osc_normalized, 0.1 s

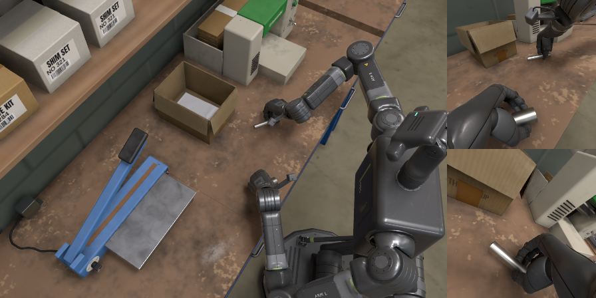R 379 -392 16, 5 -6 -100, 67 -74 8, 14, tips 17 30 124, 23 59 125, 4 58 125, -12 56 122, -28 55 109. L 342 -104 19, -34 -33 -88, -70 71 0, 25, tips 15 -25 124, 24 -66 126, 6 -66 125, -10 -42 56, -22 -41 51. Camera 399 576 1294, 9 -52 -85, -98 -20 2

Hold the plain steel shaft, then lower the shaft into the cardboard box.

[0.006, 0.001, 0.031, 0.000, 0.000, 0.000, 1.00, 0.000, 0.000, 0.000, 0.000, 0.000, 0.000, 0.000, 0.000, 0.000, 0.000, 0.000, 0.000, 0.000, 0.000, 0.000, 0.017, -0.002, 0.044, 0.005, -0.013, -0.015, 0.77, 0.000, 0.000, 0.000, 0.000, 0.000, 0.000, 0.000, 0.000, 0.000, 0.000, 0.000, 0.000, 0.000, 0.000, 0.000]
